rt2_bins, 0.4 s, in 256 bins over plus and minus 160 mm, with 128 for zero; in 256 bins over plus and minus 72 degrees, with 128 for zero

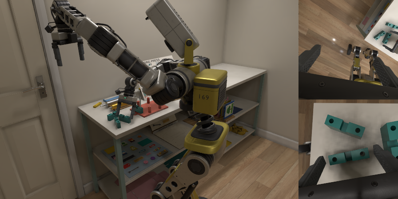R 442 14 42, 2 43 -90, 100 -5 0, 100. L 458 316 442, 0 0 -100, 0 -100 0, 110. Base. Camera -324 925 622, 50 -78 -38, -85 -52 -5

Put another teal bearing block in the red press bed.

0 128 128 118 128 128 128 22 128 128 128 128 128 128 0 128 128 128
